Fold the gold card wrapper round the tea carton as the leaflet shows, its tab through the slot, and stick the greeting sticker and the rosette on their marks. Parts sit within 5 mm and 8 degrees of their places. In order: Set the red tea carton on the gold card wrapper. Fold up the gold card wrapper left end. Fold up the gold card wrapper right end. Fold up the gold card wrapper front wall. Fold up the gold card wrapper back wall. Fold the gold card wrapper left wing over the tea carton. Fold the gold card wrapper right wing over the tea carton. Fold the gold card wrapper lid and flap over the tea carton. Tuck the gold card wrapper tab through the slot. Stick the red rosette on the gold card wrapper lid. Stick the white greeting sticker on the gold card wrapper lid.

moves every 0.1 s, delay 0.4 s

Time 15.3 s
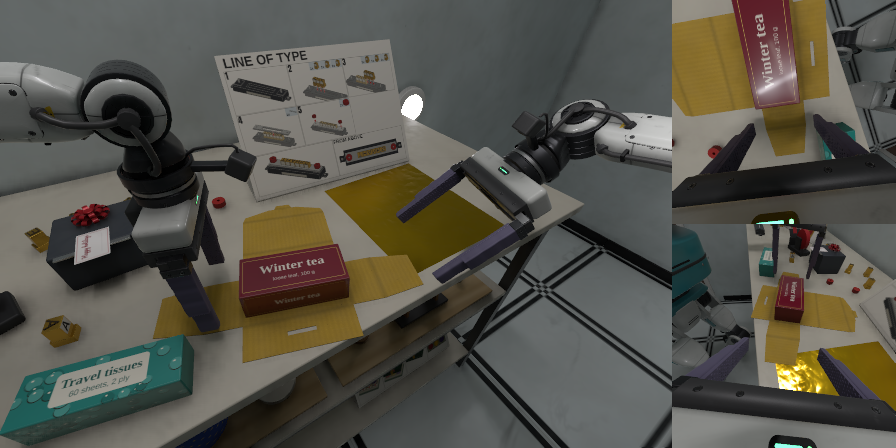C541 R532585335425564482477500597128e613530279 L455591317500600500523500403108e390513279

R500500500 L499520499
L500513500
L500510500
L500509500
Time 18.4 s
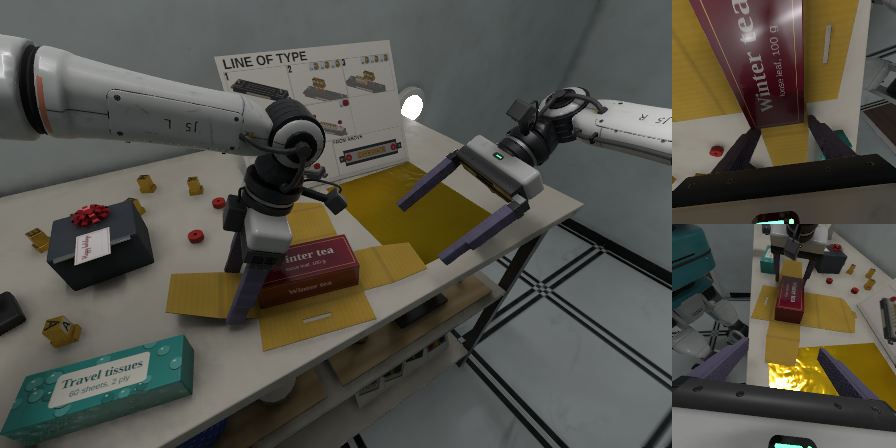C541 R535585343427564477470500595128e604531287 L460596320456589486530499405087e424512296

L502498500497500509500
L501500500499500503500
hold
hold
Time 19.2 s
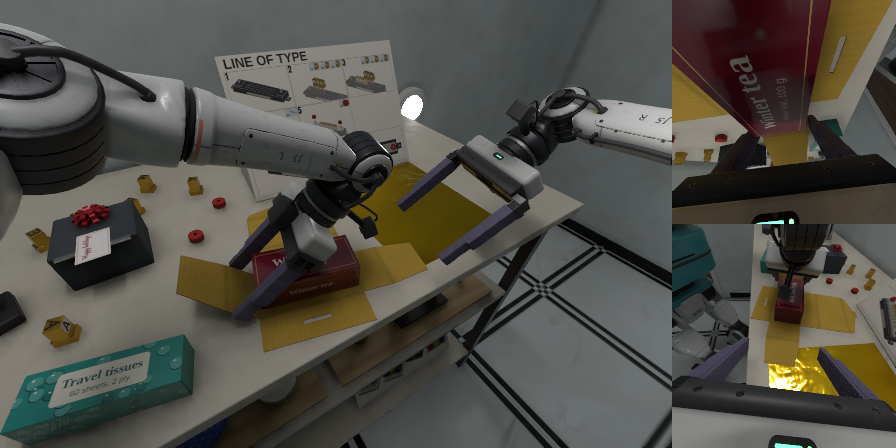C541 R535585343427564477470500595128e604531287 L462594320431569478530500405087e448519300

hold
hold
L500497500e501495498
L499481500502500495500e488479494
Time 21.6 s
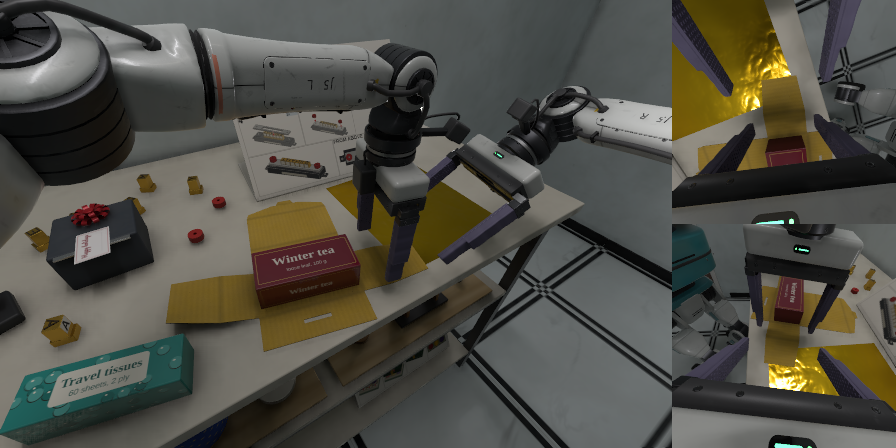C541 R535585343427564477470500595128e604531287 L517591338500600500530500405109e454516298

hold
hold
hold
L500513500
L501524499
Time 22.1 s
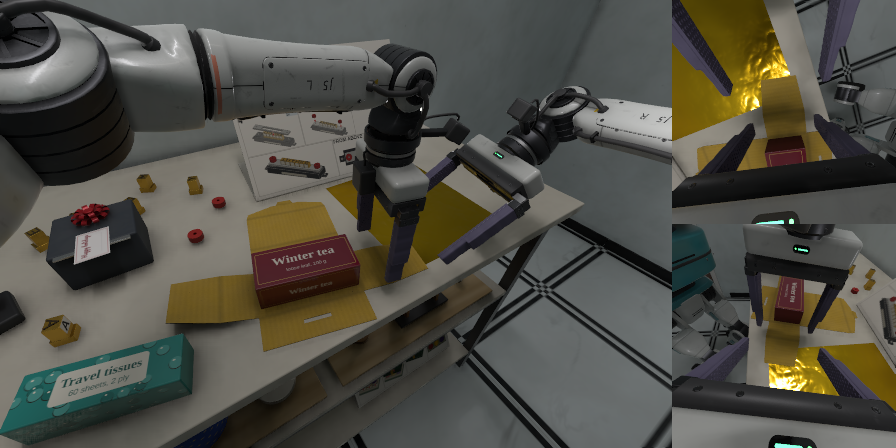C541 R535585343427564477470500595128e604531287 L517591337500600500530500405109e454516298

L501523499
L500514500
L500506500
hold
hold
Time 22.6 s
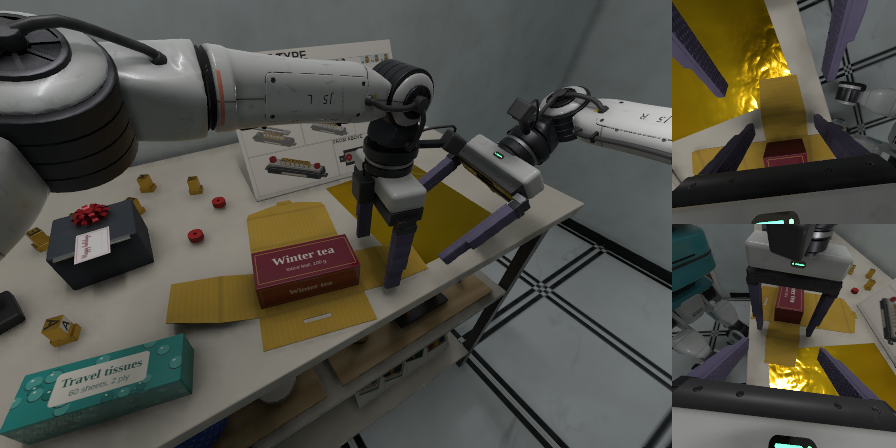C541 R535585343427564477470500595128e604531287 L517596337500600500530500405109e454518298

L500501500500501500476
hold
hold
hold
hold
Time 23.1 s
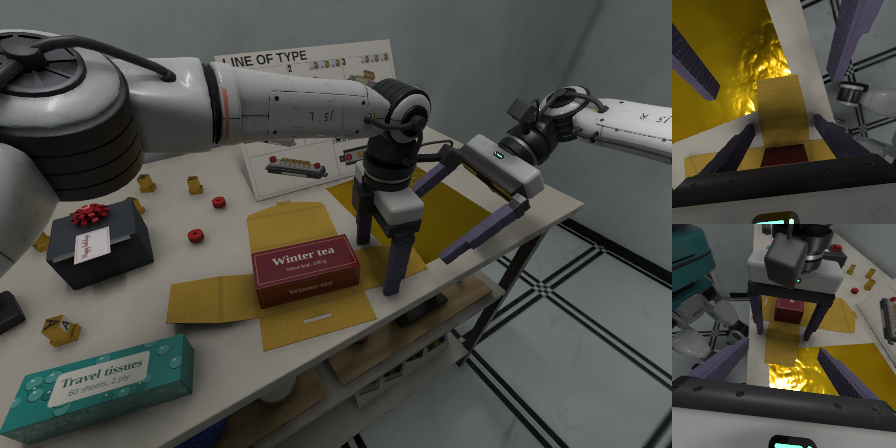C541 R535585343427564477470500595128e604531287 L517600337500600500530500405109e454520299

hold
L499501501501499499500
L499495501503499492500e478489501
R498502500500500501500 L498487501505500485500
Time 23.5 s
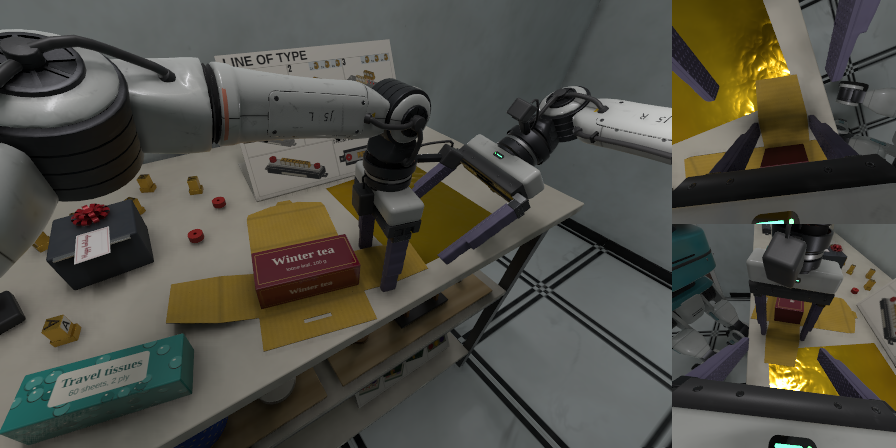C541 R535585343427564477470500595128e604531287 L517600337500600499529499404087e454520299

R489508496498500505500 L497482500505500482500
R479515492497500509500 L498482499505500482500
R475518491497500511500 L498483499505500482500
R474516491497500512500 L497482499506500481500
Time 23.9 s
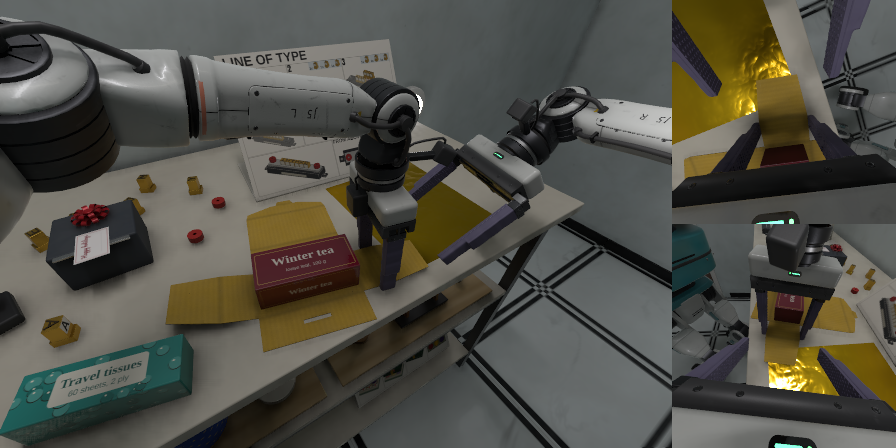C541 R535585343427564477470500595128e604531287 L517599337508600503530500404087e450518299

R472515491496500511500 L496483499506500481500
R471513491496501511500 L496484498505500482500
R471509492497501509500e495514501 L496485498505500482500
R471506491498500506500 L496486499505500484500
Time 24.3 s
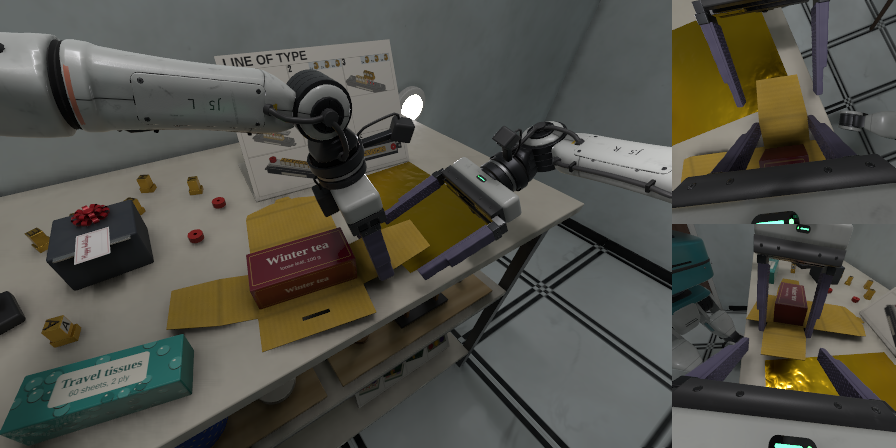C541 R526591340419553474470500595128e604538288 L516591337535593511529500404087e428515298

R470503491 L496491499503500490500
R471502491500500501500
R472500491
R474500491
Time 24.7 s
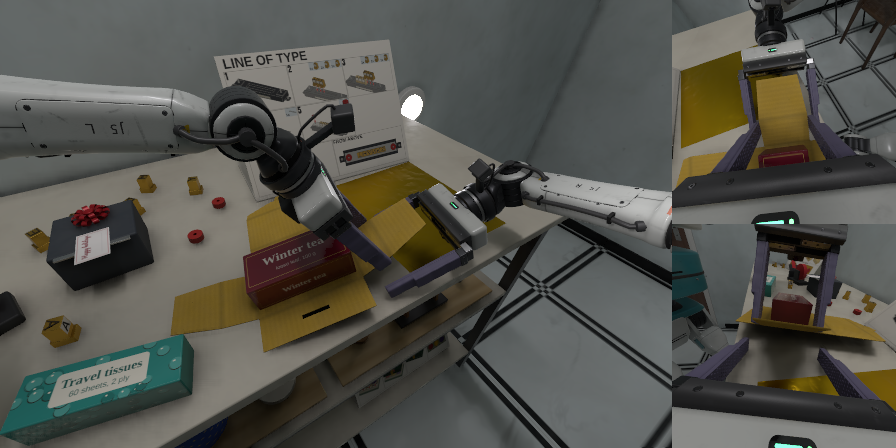C541 R513596336412539472470500595128e601547289 L514584336559578519530500405087e408519293

R483500495
hold
R500500500
hold
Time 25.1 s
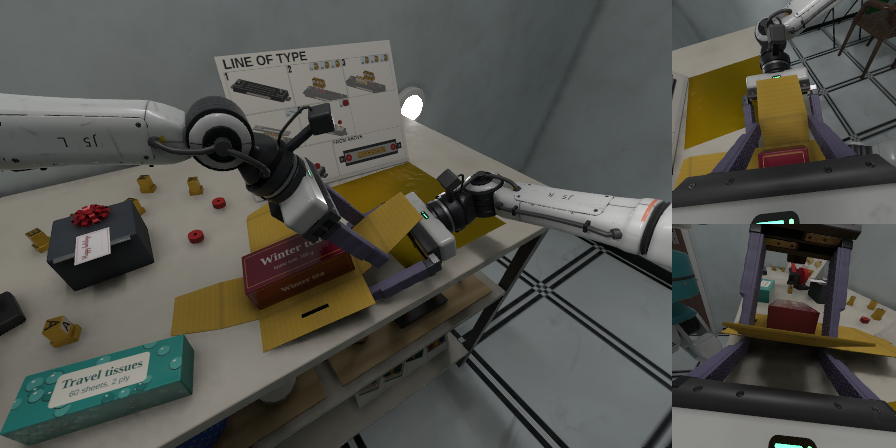C541 R500597332412537472470500595128e599548290 L513583336564574520530500404087e403521291

L500500500500500500519
hold
hold
hold
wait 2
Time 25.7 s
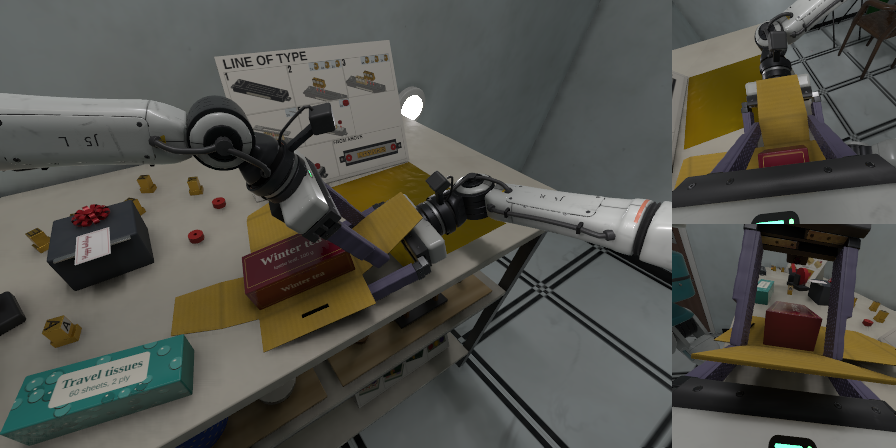C541 R498597331411537472470500595128e598549291 L513583336564574520530500404087e403521291

L499499500501500501500
L497494499505503505500
L494488498509507510500
L493484498511508513500
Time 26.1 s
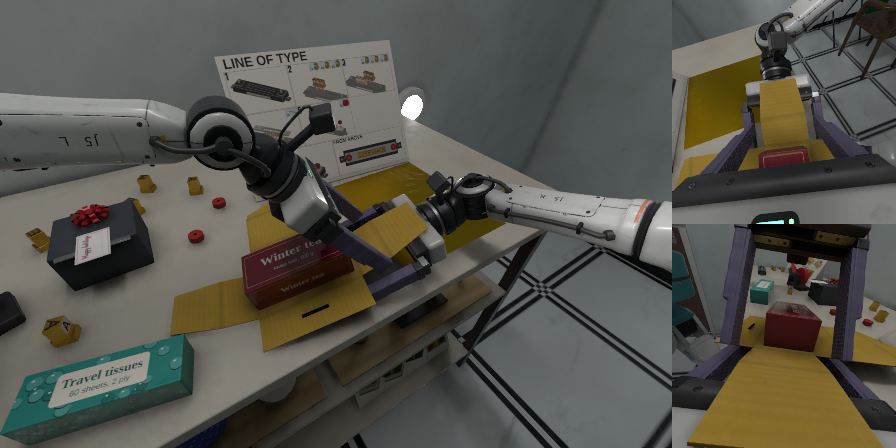C541 R498597331411537472470500595128e598549291 L514583336564574520530500404106e403521291

L493484498511508513460
L492486497511508513460
L490488496512508512460
L490492496512508512460
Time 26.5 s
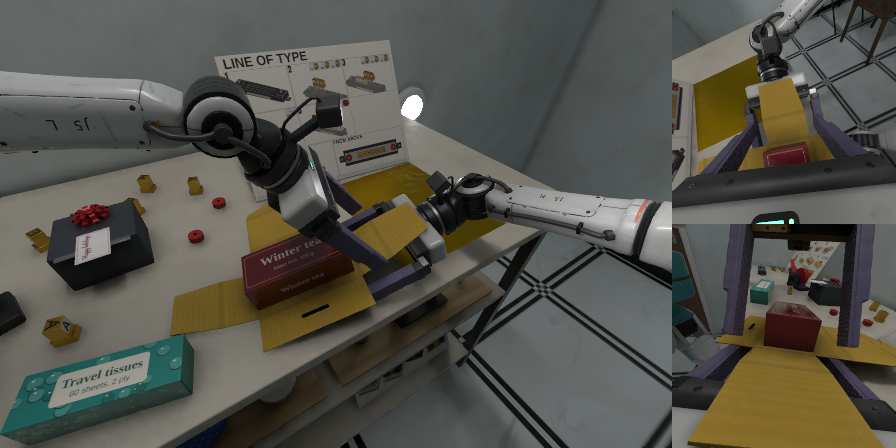C541 R498597331411537472470500595128e598549291 L512579336557579523523512403106e404517291

L490496496511508513460e507481493
L489499496511508513460
L488499495511508513460
L487500495511508513468
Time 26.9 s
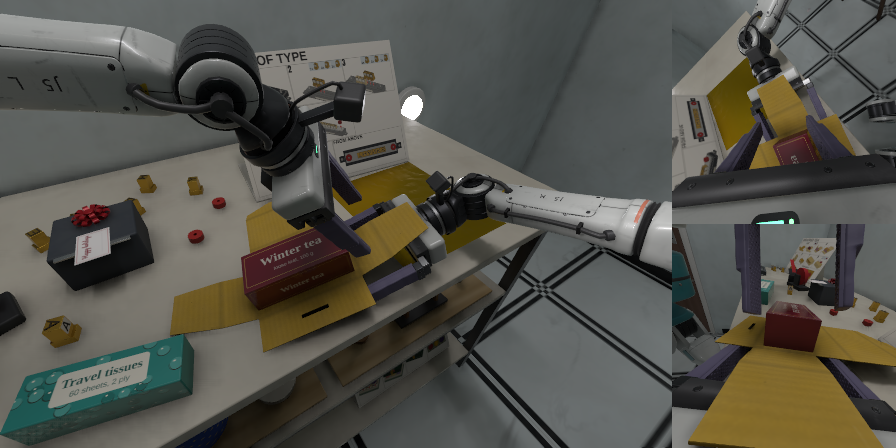C541 R498597331411537472470500595128e598549291 L508573334545583532507532406070e407508288

L488500495511508512500
L488500495511508512500
L489501495511507512500
L493508497507504508500
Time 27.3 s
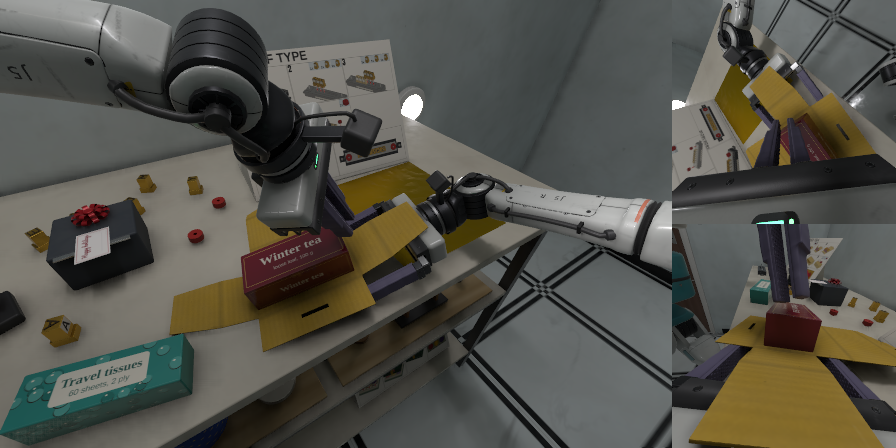C541 R498597331411537472470500595128e598549291 L503572332533585541487547413003e409501285

L497515499502502503500
L499519500
L500518500500500500500e505504505
L500516499
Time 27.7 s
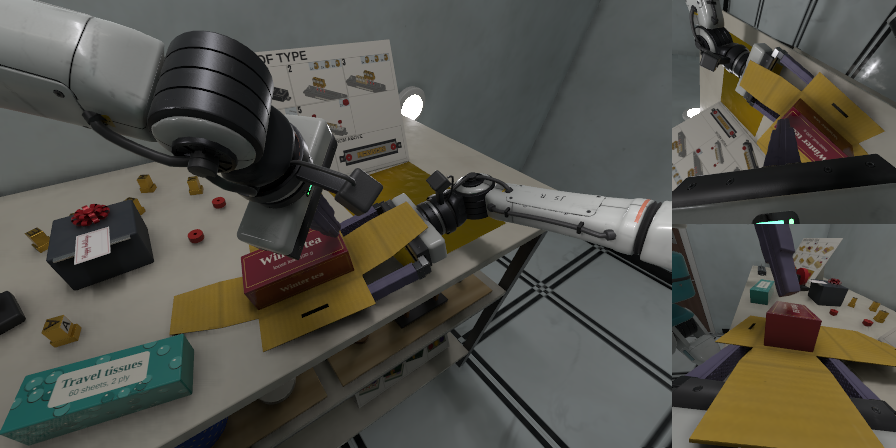C541 R498597331411537472470500595128e598549291 L498572330524582552469557424000e411496283

L499519499
L498523499
L498522499
L499514499
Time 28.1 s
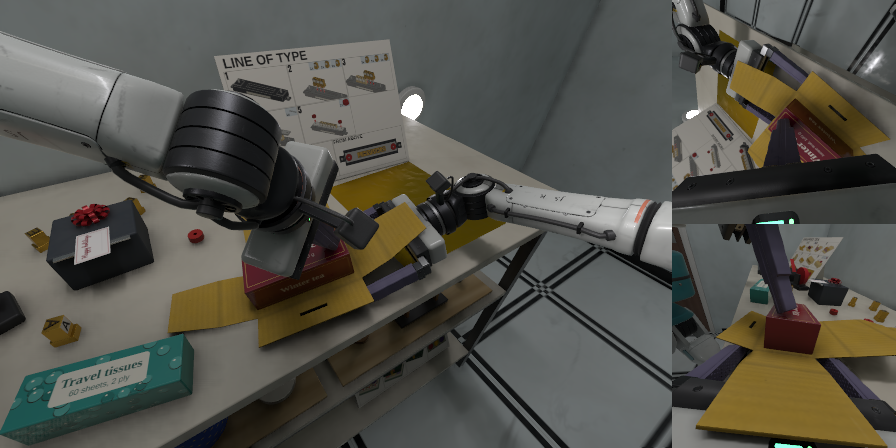C541 R498597331411537472470500595128e598549291 L498579330524581553468558426000e412497285

R500499500
hold
R500500500500500500490
R500500500500500500490
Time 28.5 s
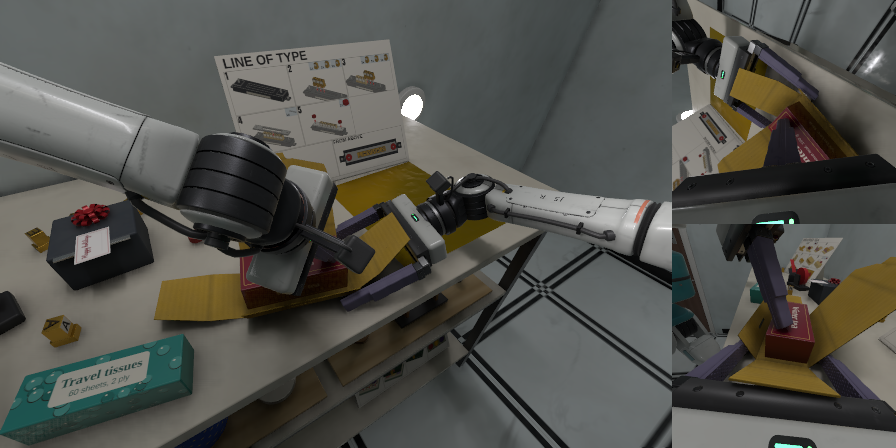C541 R498597331411537472470500595128e598549291 L498586330523581553468558425000e413500287

R500500500500500500490
hold
R500501500500500499492
hold
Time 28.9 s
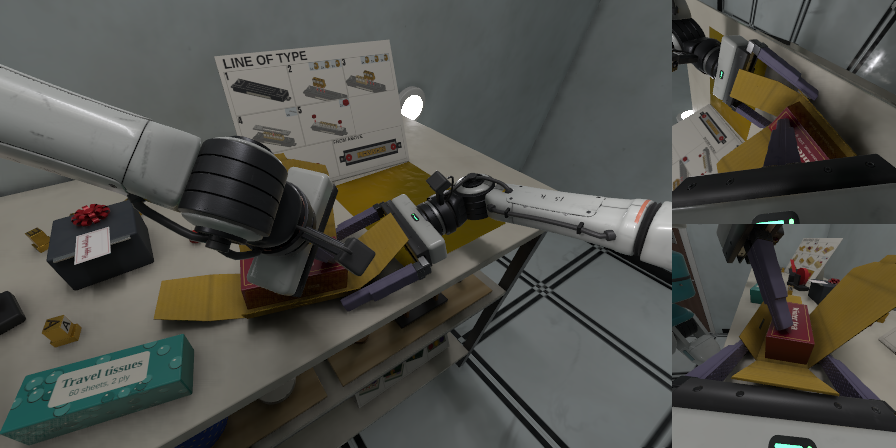C541 R498597331411537472470500595128e598549291 L498586330523581553468558425000e414501287

R500501500500500500500
hold
R500500500500500500490
R500500501500500500490
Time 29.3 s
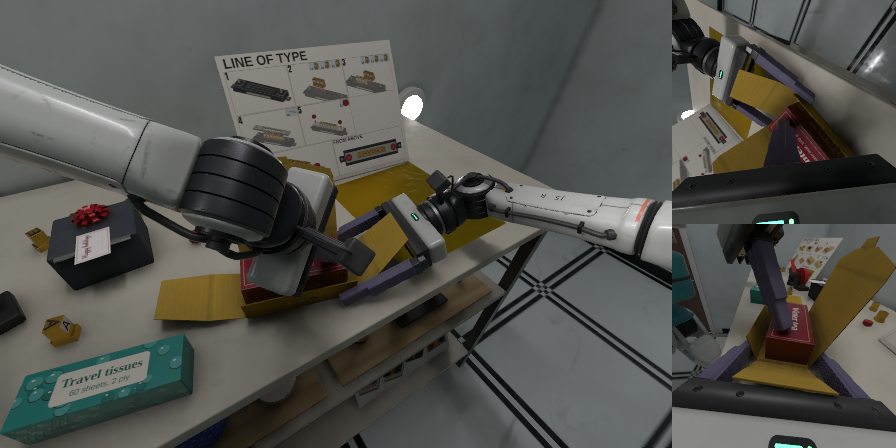C541 R498597331412538472470500595111e598548291 L498586330523581553468558425000e414501287

R500501501500500500497
hold
hold
hold
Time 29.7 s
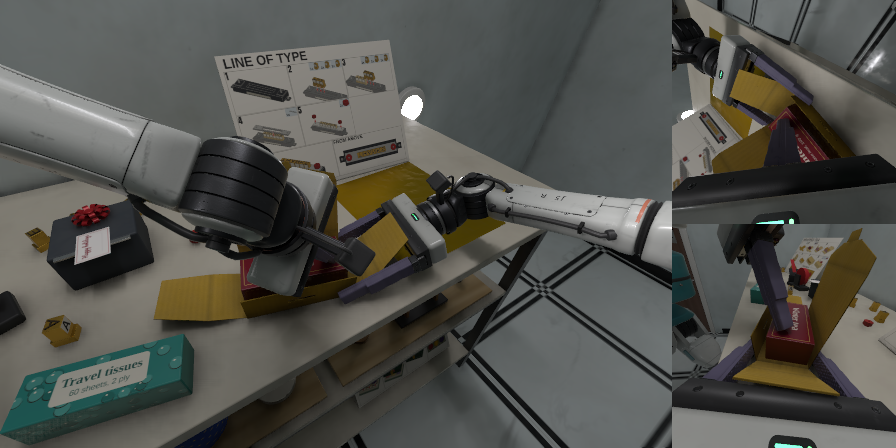C541 R498597331412537472470500595101e598548291 L498586330523581553468558425000e414501287

R500500500500500500490
hold
hold
hold
hold
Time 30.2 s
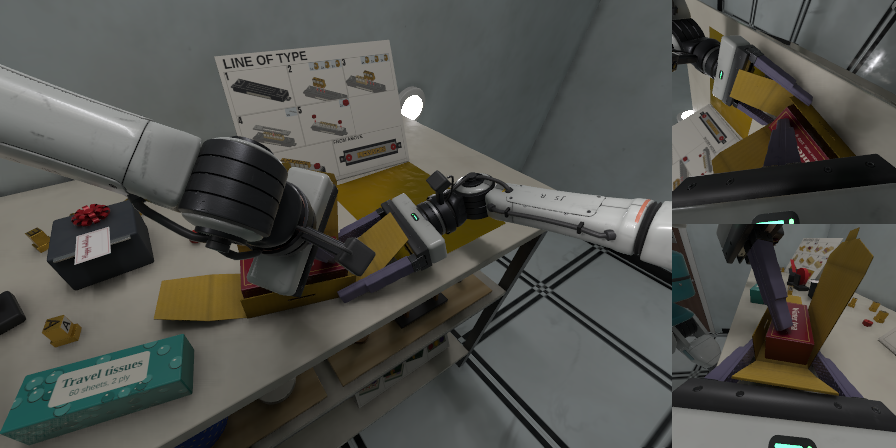C541 R498597332411537472470500595092e598549291 L498586330523581553468558425000e414501287

hold
L495489495501501502540
L489474491502501503540
L482462487504501502540e480480475
Re499496501 L476461483504502503540e473480469
L474460483504502503540e471485468
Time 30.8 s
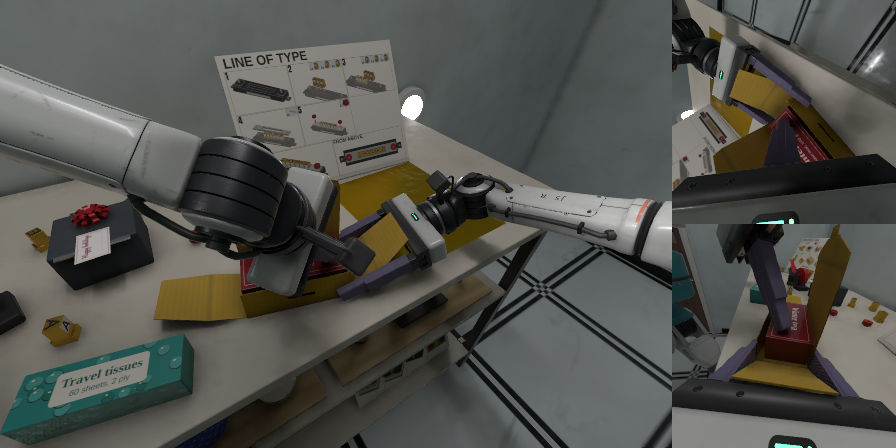C541 R497597331411537472470500595092e598549291 L497586330523582553467558425000e414501287

L474460487503502503540e471490468
L477461497503502503528
L481464506504502503500
L483470516504501504500
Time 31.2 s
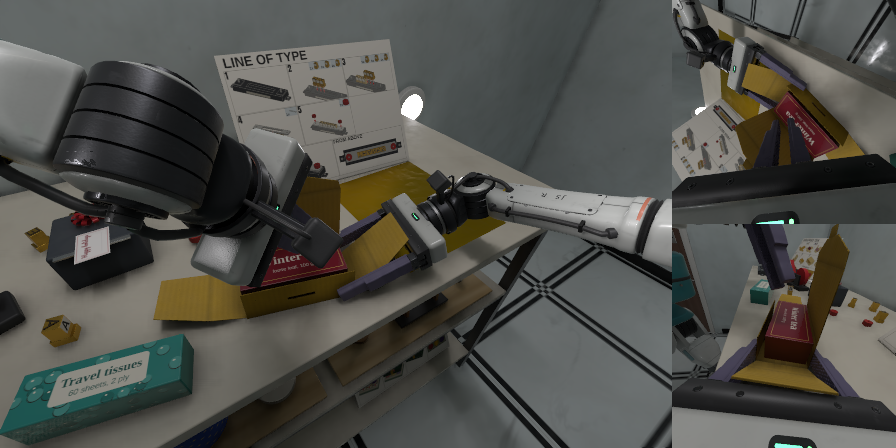C541 R498597331411537472470500595092e598548291 L489569324521579558463561430025e405493277

L485478522504501504500
L488491526505502503500
L491503527504502503500
L495511519503501502500e501504506
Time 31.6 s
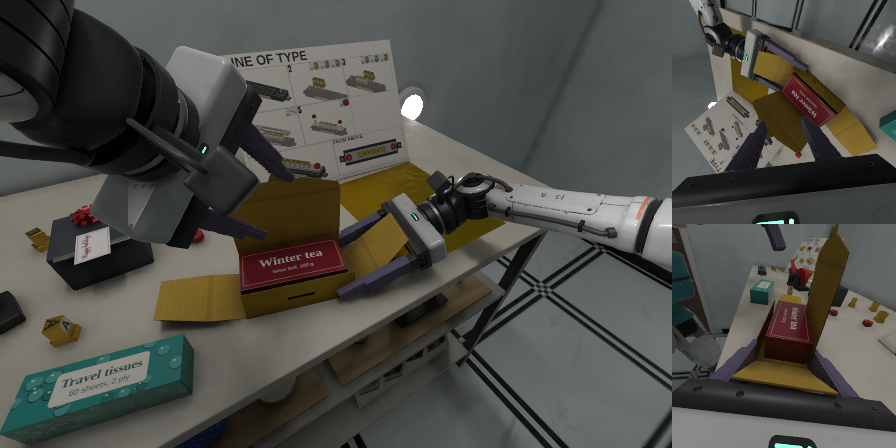C541 R498597331411537472470500595092e598548291 L479553323520576561458563435064e394491266

L499516508e501502504
L500518501
L500518500
L500511499
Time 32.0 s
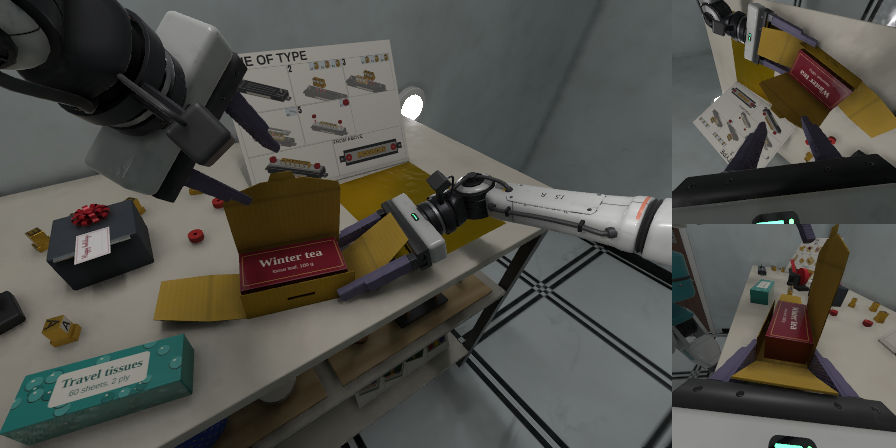C541 R498597331411537472470500595092e598547291 L474551334518574565453565440064e392494266

L500503499500501501500
L499499500501505504500
L498498500502509508500
L498498499502511510500
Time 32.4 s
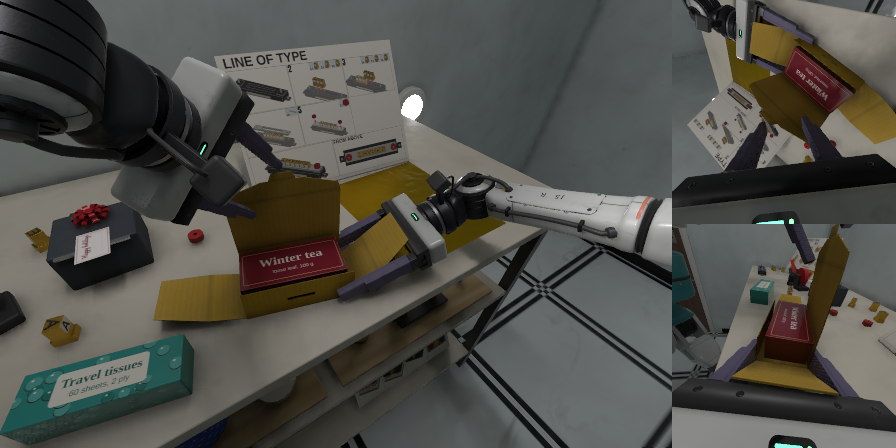C541 R498597331411537472470500595092e598547291 L474558335518573566453565440064e392495268

L499498499503511510500
L499498498503510510500
L499498497502510509500
L500500497502509508500
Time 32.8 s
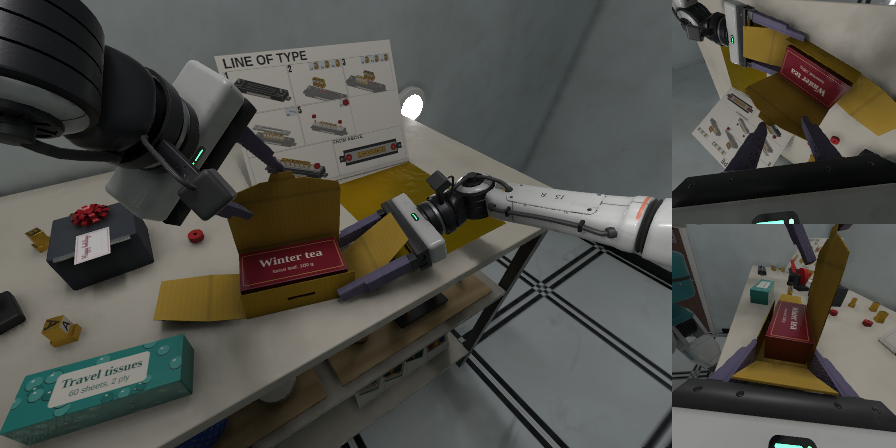C541 R498597331411537472470500595092e598547291 L474558335518573566442562447064e392495268

L500503498502507506500
L500505499501505504500
L501507499501504503500e502498500
L503508498501507507500
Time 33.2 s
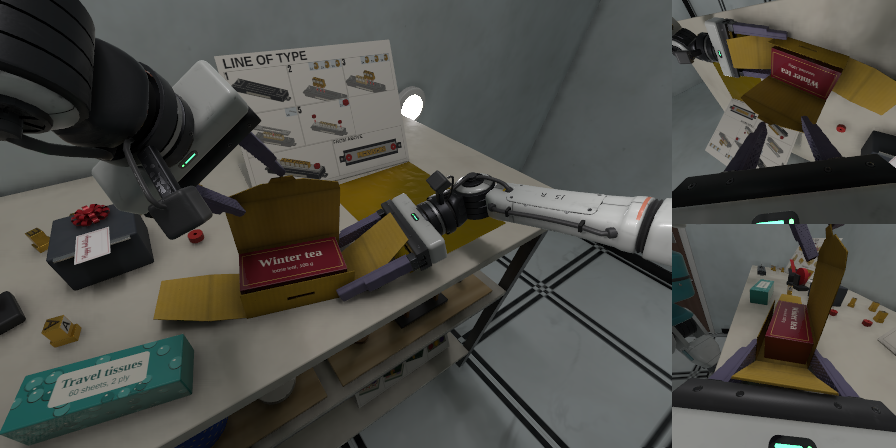C541 R497597331411537473470500596092e598547291 L473557334518573566427554459064e391495267

L506507498502511510500
L505506499502508508500
L502507499501504504500
L500507499
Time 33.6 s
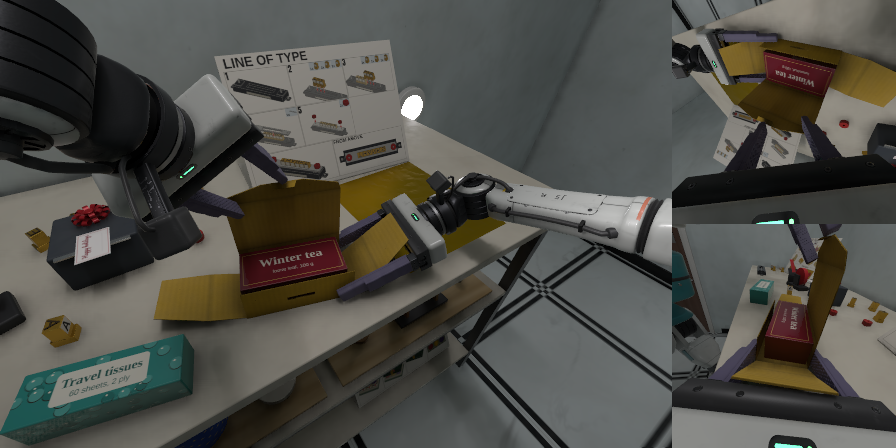C541 R498597331411537473470500596092e598548291 L474559333518573566420550467064e391495267

L500507499
L502504491
L503501483498499500500
L495499482495495496500
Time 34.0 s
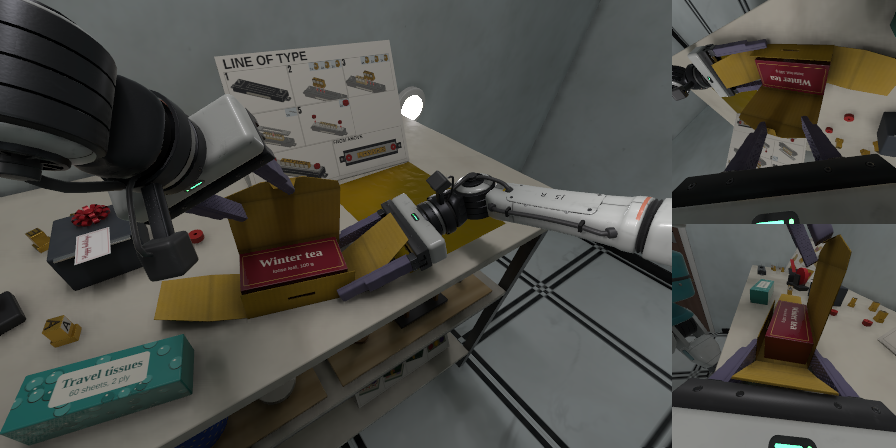C541 R498597331411538473470500595092e598547291 L475561333518572567413543477064e393494268

L486498485492490491500
L481497486491488489500
L481498486491488489500
L482498486491488489500e480511481
